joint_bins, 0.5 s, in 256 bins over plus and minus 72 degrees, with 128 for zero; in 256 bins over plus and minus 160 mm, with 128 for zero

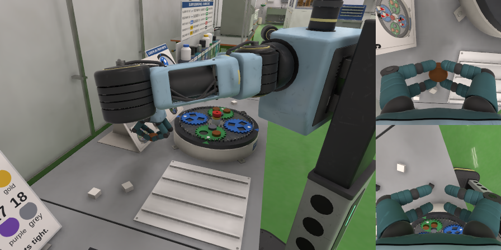R joints 73 80 -70 125 -91 94 38, 383 -309 155, 0 0 -100, -99 -11 0, 19, tips 19 -17 109, 19 18 109, -19 17 109, -19 -17 109. L joints 83 81 -96 126 -100 80 -99, 370 310 76, 0 1 -100, -82 -57 -1, 6, tips 19 11 108, 19 -11 108, -19 -10 107, -19 10 107. Torso joints 684. Base. Camera -222 680 503, 66 -58 -47, -65 -76 3

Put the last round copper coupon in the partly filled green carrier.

129 128 128 128 129 129 128 44 128 128 128 128 128 128 128 128 128 128 128 128 138 96 124 142 131 133 162 0 128 128 128 128 128 128 128 128 128 128 128 128 126 128 128 128
